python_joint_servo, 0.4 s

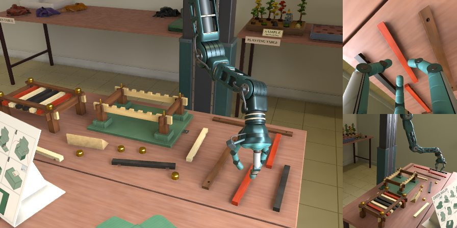R joints -46 14 75 -18 -54 -151, 408 302 811, 0 0 -100, -92 -40 0, 43, tips 0 -29 153, 26 15 153, -26 15 153. Torso joints 765. Base. Camera 1303 400 1466, -82 -33 -47, -37 93 0
arm.servo_j([-0.806, 0.251, 1.317, -0.314, -0.936, -2.642])
arm.gripper.move(0.043)
arm.move_thumb(0.000, -0.029, 0.153)
arm.move_index(0.026, 0.015, 0.153)
arm.move_middle(-0.026, 0.015, 0.153)
torso.move(0.765)
base.move(0.000, 0.000, 0.000)

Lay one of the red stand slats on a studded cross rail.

arm.servo_j([-0.805, 0.269, 1.198, -0.340, -0.840, -2.601])
arm.move_thumb(0.000, -0.030, 0.153)
arm.move_index(0.026, 0.014, 0.153)
